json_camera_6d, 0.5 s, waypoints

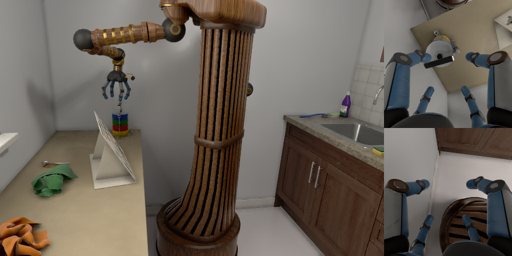R 220 198 2084, 50 77 39, -35 60 -72, 126, tips 0 -73 179, 73 0 179, 0 73 179, -73 0 179. L -518 -213 1825, -14 95 27, 59 30 -75, 122, tips 0 71 179, 67 0 179, 0 -71 179, -67 0 179. Base. Camera 1447, 5 -95 -30
{"right": {"position": [0.220, 0.198, 2.084], "rotation": [0.789, -0.223, -0.572, -0.353, 0.598, -0.719], "gripper": 0.126, "thumb": [0.000, -0.073, 0.179], "index": [0.073, 0.000, 0.179], "middle": [0.000, 0.073, 0.179], "ring": [-0.073, 0.000, 0.179]}, "left": {"position": [-0.518, -0.213, 1.825], "rotation": [0.796, -0.057, 0.602, 0.590, 0.296, -0.751], "gripper": 0.122, "thumb": [0.000, 0.071, 0.179], "index": [0.067, 0.000, 0.179], "middle": [0.000, -0.071, 0.179], "ring": [-0.067, 0.000, 0.179]}, "base": [0.000, 0.000, 0.000]}

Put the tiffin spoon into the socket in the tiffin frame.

{"right": {"position": [0.221, 0.198, 2.084], "rotation": [0.789, -0.223, -0.572, -0.353, 0.599, -0.719], "gripper": 0.126, "thumb": [0.000, -0.073, 0.179], "index": [0.072, 0.000, 0.179], "middle": [0.000, 0.073, 0.179], "ring": [-0.073, 0.000, 0.179]}, "left": {"position": [-0.579, -0.164, 1.750], "rotation": [0.330, -0.215, 0.919, 0.937, 0.188, -0.293], "gripper": 0.118, "thumb": [0.000, 0.069, 0.178], "index": [0.069, 0.000, 0.179], "middle": [0.000, -0.069, 0.179], "ring": [-0.069, 0.000, 0.179]}, "base": [0.000, 0.000, 0.000]}
